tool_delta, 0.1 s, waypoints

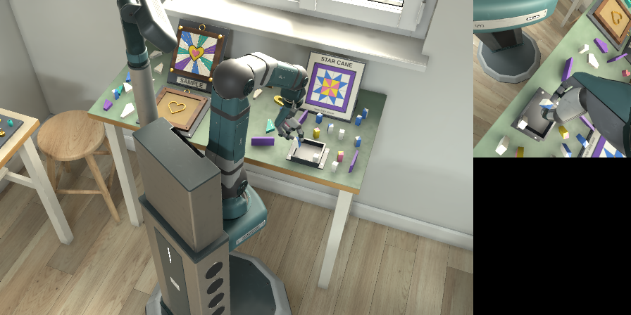R 193 1247 1177, 55 80 -25, -72 60 35, 1, tips 18 34 124, 18 59 109, 6 40 64. Base. Camera 2108, 0 75 66, 100 0 0

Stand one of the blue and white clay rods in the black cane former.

R507491509500495493499t500504499i500498499m500501501
